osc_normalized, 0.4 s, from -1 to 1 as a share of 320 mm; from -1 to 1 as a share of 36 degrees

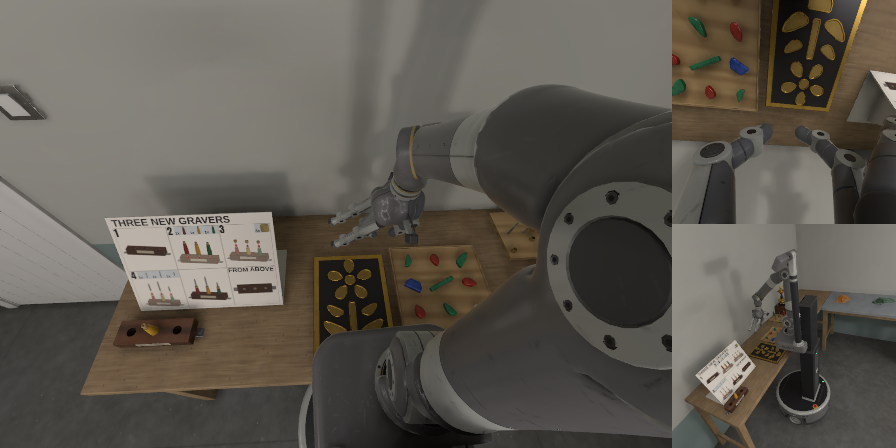R 394 -8 250, 11 8 -99, -3 100 8, 29, tips 0 -27 176, 30 125 157, 0 25 178, -30 125 157. Base. Head -6 54. Camera 12 149 833, 58 -6 -81, -10 -100 0

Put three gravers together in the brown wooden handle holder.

[0.118, -0.401, -0.043, 0.009, -0.042, -0.012, 0.62, 0.000, 0.000, 0.000, 0.000, 0.000, 0.000, 0.000, 0.000, 0.000, 0.000, 0.000, 0.000, 0.000, 0.000, 0.000, 0.000, 0.000]
